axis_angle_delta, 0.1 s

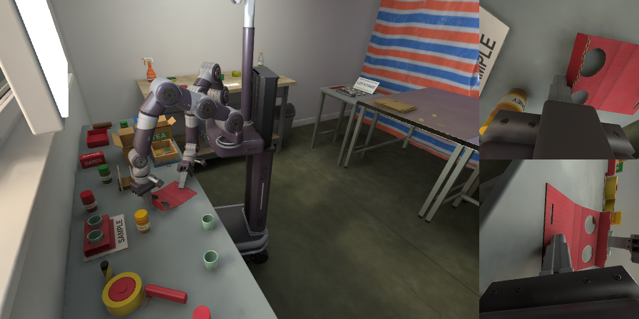R 303 219 14, 30 81 -51, 18 47 86, 0. L 443 345 46, 1 1 -100, -74 -67 -1, 0. Base. Camera 237 1204 775, -18 -83 -53, -98 20 2

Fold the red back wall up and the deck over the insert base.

right position: -0.3 -0.2 -1.1; rotation: -0.89 0.46 0.04 2.1; gripper: 0.5
left position: -1.4 -1.3 2.2; rotation: -0.61 0.78 0.15 0.5
base: 0.0 0.0 0.0
